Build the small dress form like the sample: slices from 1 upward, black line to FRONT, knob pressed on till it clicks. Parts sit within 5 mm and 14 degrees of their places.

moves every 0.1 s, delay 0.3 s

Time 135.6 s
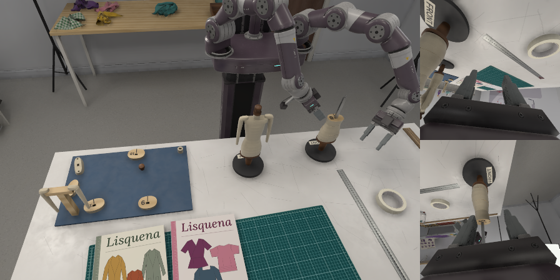C547 R609687468565575513478501598060e548586489 L659699434449575458564500423057e654608495

R442530538501486502500e480516491 Le500500500
R442531536501486501500
R445532533501486500500
R449530530502487499500
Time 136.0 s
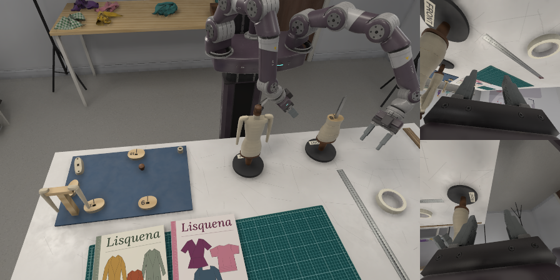C547 R586698483560576525460501592060e541587487 L658699434449574458564500423057e654608495

R459524524502490499500
R471517517501493499500
R485509510
R494503505500498500500
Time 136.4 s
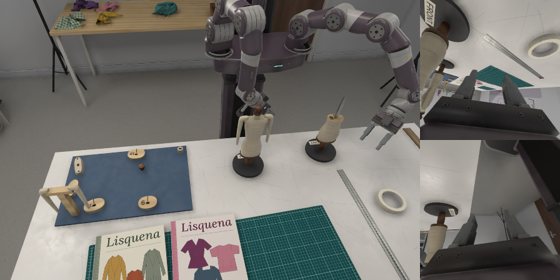C547 R565711496555575537444500583060e531597481 L658699434449575457564500423057e654608495

hold
hold
hold
hold
